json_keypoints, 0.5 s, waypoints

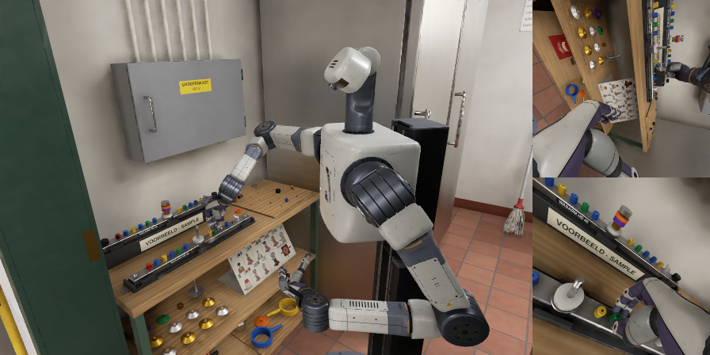R 489 -327 55, 1 -1 -100, 64 -77 2, 6, tips 16 36 124, 24 59 125, 6 55 124, -10 43 56, -22 42 51. L 214 -45 53, -29 -92 26, -64 38 66, 96, tips 15 12 123, 21 -106 124, 4 -106 125, -13 -107 122, -28 -104 102. Base. Camera 330 808 662, -4 -94 -34, -100 6 -4
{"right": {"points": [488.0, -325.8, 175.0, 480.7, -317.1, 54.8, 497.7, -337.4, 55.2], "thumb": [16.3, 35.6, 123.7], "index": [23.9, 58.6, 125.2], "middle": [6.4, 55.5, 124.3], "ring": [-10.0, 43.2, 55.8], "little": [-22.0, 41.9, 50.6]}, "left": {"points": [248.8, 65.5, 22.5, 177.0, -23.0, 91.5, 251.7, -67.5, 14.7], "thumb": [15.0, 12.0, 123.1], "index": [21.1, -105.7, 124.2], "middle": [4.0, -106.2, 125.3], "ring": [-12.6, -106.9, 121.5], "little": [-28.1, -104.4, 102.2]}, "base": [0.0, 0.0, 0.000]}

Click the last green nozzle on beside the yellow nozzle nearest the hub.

{"right": {"points": [473.6, -310.5, 163.1, 479.1, -317.8, 43.0, 491.8, -332.9, 46.2], "thumb": [18.2, 54.2, 116.8], "index": [21.8, 47.9, 121.7], "middle": [5.5, 47.9, 120.7], "ring": [-10.3, 42.6, 56.0], "little": [-21.4, 41.5, 50.9]}, "left": {"points": [250.0, 65.2, 23.3, 178.0, -23.7, 91.6, 252.8, -67.8, 14.7]}, "base": [0.0, 0.0, -0.001]}
